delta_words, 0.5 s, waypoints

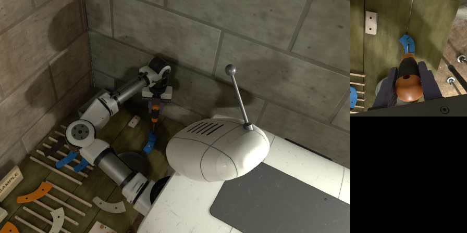R 15 1047 928, -1 100 0, 100 1 -5, 30. Base. Camera 1237, 7 76 65, 100 -9 0

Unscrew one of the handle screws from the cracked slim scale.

R down 6 near 1 ccw 7 close 9 B500500500
